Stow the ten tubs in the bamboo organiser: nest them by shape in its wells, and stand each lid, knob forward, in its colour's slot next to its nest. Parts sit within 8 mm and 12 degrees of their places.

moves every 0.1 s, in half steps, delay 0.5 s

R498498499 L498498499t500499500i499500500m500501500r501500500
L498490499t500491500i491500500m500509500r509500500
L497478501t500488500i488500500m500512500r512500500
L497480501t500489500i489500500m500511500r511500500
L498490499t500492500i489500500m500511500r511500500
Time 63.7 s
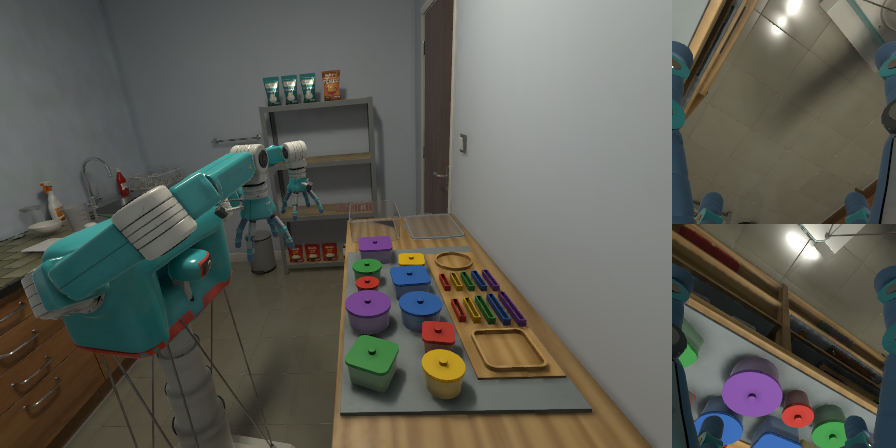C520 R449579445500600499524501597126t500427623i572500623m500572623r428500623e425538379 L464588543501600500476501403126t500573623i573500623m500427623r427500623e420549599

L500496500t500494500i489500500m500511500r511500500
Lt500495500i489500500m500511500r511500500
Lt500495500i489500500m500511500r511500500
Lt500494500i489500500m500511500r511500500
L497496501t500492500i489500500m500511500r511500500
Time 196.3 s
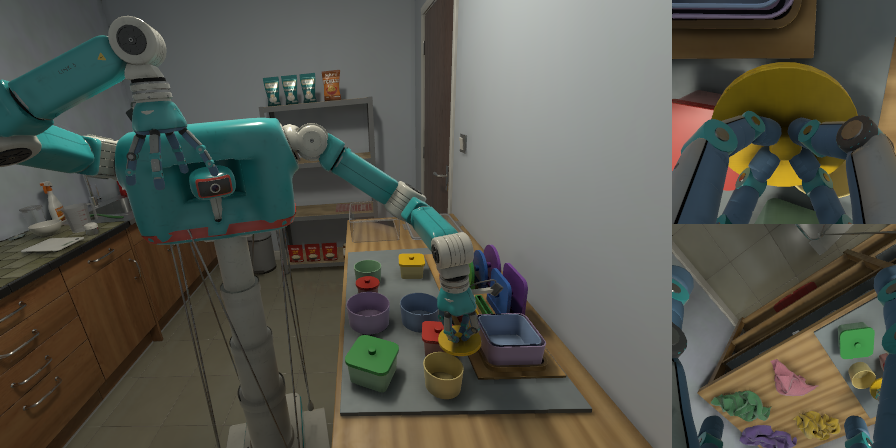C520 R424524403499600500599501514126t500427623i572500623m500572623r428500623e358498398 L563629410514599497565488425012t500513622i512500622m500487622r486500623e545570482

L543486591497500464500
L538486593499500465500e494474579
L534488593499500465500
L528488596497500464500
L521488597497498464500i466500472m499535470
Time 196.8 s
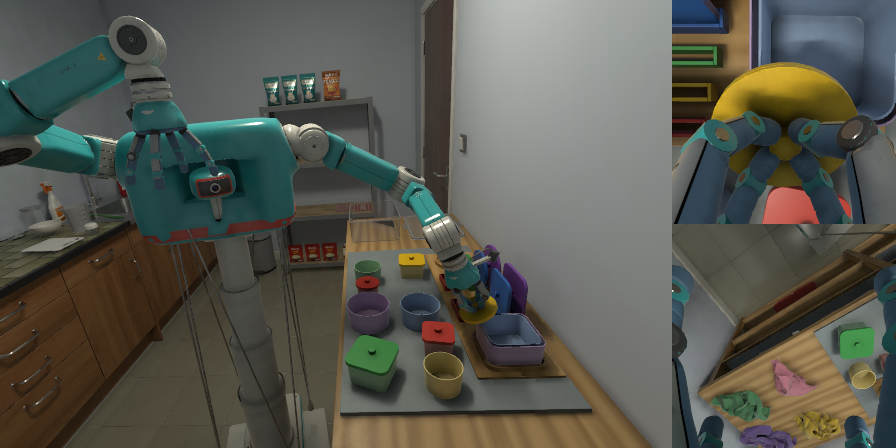C520 R423524403499600500599501514126t500427623i572500623m500572623r428500623e358498398 L581624432545589495558467426012t500513622i512500622m500487622r486500623e550564504

L516490599499498465500m499535470e472486570
L510492603499500465500m499535470e463492571
L505494601499500465500m499535470
L500502601499500465500m498535470
L496516600499500465500m498535470
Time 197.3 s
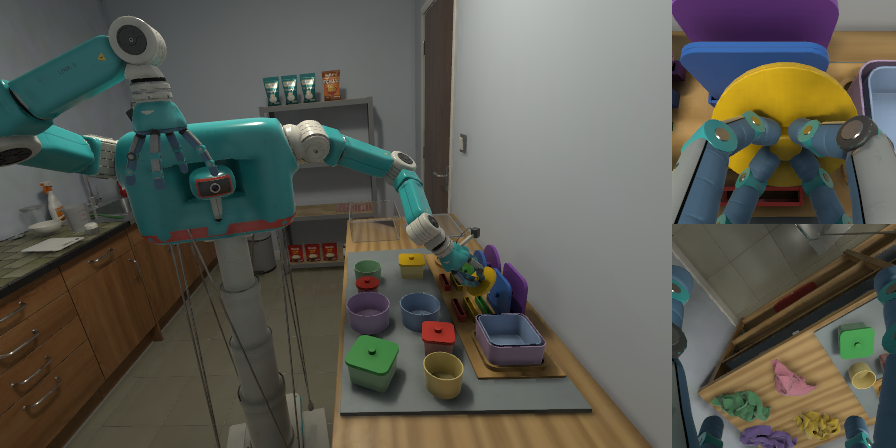C520 R423524403499600500599501514126t500427623i572500623m500572623r428500623e358498398 L591621458572569493544448427012t500513622i512500622m500487622r486500623e548555526

L492534594498500467500m498535470
L491546581498500473500m498535470
L489552558499500480500m498535470
L492548536501500487500m498535470
L496530516500500494500m498535470r538500465
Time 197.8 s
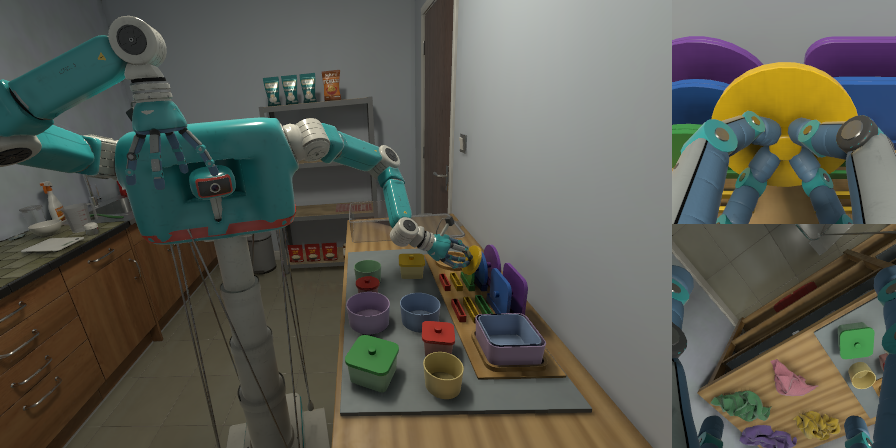C520 R423524404499600500599501514126t500427623i572500623m500572623r428500623e358498398 L593620485590543493525436428012t500513622i512500622m500487622r486500623e539552545

Lm498535470
Lm498535470
Lm498535470r538500466
Lt499475482m498535470
Lt499475482m498535470
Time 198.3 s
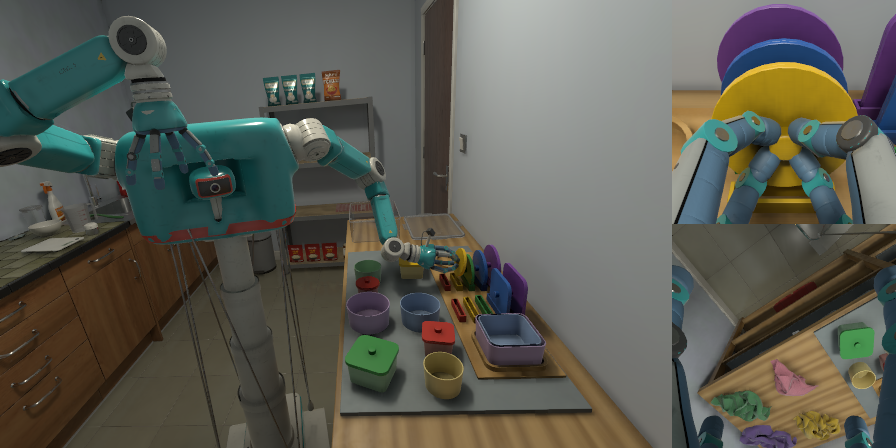C520 R423524404499600500599501514126t500427623i572500623m500572623r428500623e358498398 L591633502597525493512431428012t500513622i512500622m500487622r486500623e527562550

Lt499475482m498535470
Lm498535470
Lm498535470
Lt499475482m497535470
Lt499475482m497535470
Lt499475482i466500473m497535470
L500504500t499475482m497535470
L499514502t499475482m497535470
L499518502t499475481m497535469r538500465
L500512500t499475481m497535469
L502506501t499475481m497535469
L504502501t499475481m497535469
